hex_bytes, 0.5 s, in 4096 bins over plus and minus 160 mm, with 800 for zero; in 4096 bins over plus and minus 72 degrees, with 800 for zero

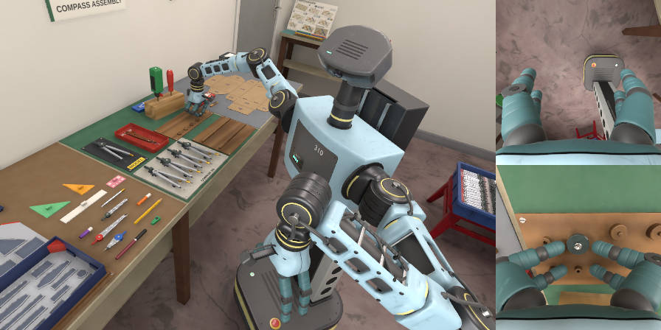R -168 734 1270, 0 100 0, -44 0 -90, 30, tips 19 -23 109, 19 23 109, -19 23 109, -19 -23 109. L 117 523 303, 0 100 0, -40 0 92, 112, tips 19 66 131, 19 -66 131, -19 -66 131, -19 66 131. Base. Camera 731, 7 62 78, 99 -11 0

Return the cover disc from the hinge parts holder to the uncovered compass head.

800801833800800800BF08008218008007DF8018007D6801800826800800800800800800800000800800800800800800800800800800800800800800800
